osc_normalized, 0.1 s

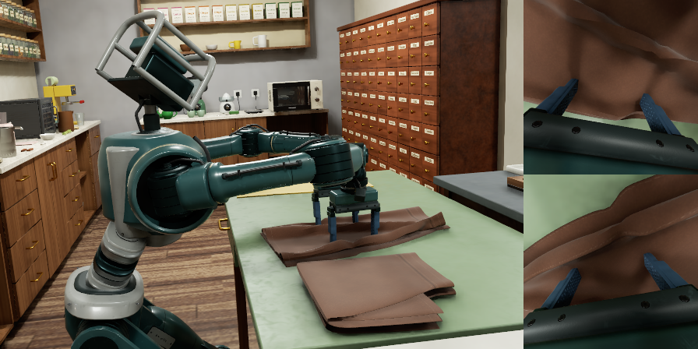R 496 -72 818, 0 5 -100, -100 0 0, 100. L 512 81 817, -1 -10 -99, -100 1 1, 98. Base. Camera -29 -1303 1238, 23 96 -18, 97 -24 -6

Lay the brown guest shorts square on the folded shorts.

[-0.001, -0.013, -0.001, 0.000, 0.000, 0.000, -0.82, 0.000, 0.000, 0.000, 0.000, 0.000, 0.000, -0.79, 0.000, 0.000, 0.000]
